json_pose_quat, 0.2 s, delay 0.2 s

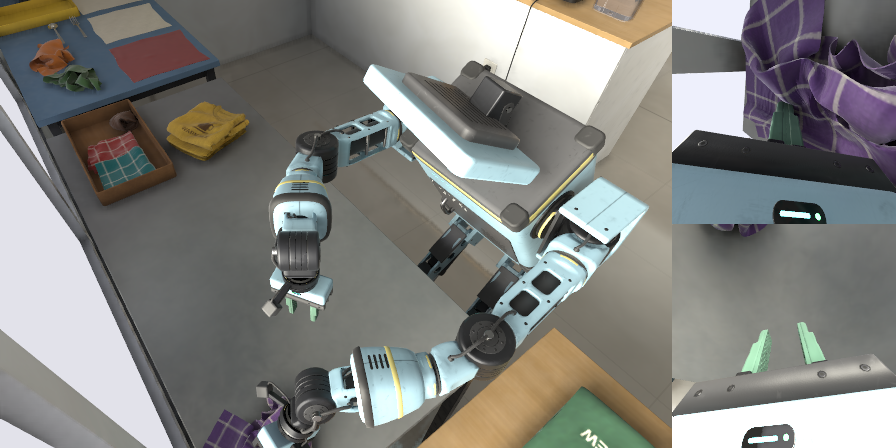R 608 -6 139, 1 -2 -100, 53 -85 2, 38. L 817 168 16, 58 1 -81, -81 0 -58, 0. Base. Camera 825 404 954, -38 -52 -76, -81 59 0
{"right": {"position": [0.608, -0.006, 0.139], "rotation": [0.010, 0.961, 0.278, 0.003], "gripper": 0.038}, "left": {"position": [0.817, 0.168, 0.016], "rotation": [0.218, -0.675, 0.671, -0.215], "gripper": 0.000}, "base": [0.000, 0.000, 0.000]}

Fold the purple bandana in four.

{"left": {"position": [0.789, 0.169, 0.008], "rotation": [0.218, -0.675, 0.672, -0.215], "gripper": 0.003}}
